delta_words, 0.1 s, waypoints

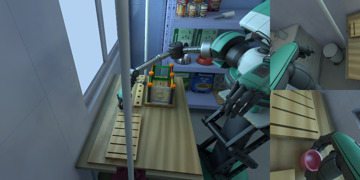R -69 717 814, 0 100 0, -62 0 -78, 47, tips 15 14 124, 24 75 125, 6 76 125, -10 40 63, -21 39 57. L 316 336 386, 0 100 0, 90 0 44, 96, tips 15 12 123, 21 -106 124, 4 -106 125, -13 -107 122, -28 -104 102. Base. Camera 754, -1 59 81, 100 1 0

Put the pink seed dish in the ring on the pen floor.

R up 19 tipleft 1 close 14t501514498i499491499m500492498r500500498l501501497 L down 1 away 1 B500499500
